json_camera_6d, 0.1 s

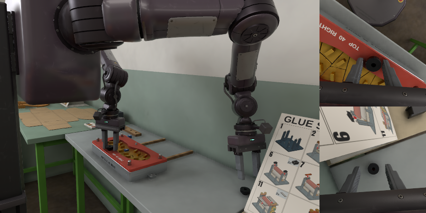R 275 207 706, 6 100 -4, -92 4 -38, 50. L -199 160 923, -3 98 18, -92 -10 39, 38. Base. Camera 399, 3 -98 -19
{"right": {"position": [0.275, 0.207, 0.706], "rotation": [0.377, -0.057, -0.924, -0.924, 0.041, -0.379], "gripper": 0.050}, "left": {"position": [-0.199, 0.160, 0.923], "rotation": [-0.398, 0.156, -0.904, -0.917, -0.104, 0.386], "gripper": 0.038}, "base": [0.000, 0.000, 0.000]}

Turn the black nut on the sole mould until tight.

{"right": {"position": [0.275, 0.207, 0.706], "rotation": [0.377, -0.058, -0.925, -0.924, 0.042, -0.379], "gripper": 0.050}, "left": {"position": [-0.200, 0.161, 0.923], "rotation": [-0.292, 0.166, -0.942, -0.956, -0.086, 0.281], "gripper": 0.038}, "base": [0.000, 0.000, 0.000]}
